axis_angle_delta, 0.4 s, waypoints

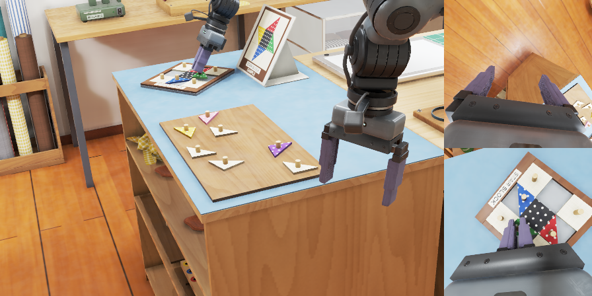R 339 -599 50, 50 0 -87, -1 -100 -1, 10. L 387 455 179, 13 -2 -99, 55 -83 9, 94. Base. Camera 815 1188 653, -26 -86 -43, -95 32 -7

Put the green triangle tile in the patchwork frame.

right position: 0.2 0.0 -0.7; rotation: -0.59 -0.80 -0.08 0.6; gripper: 0.0
left position: 0.0 0.0 0.0
base: 0.0 0.0 0.0
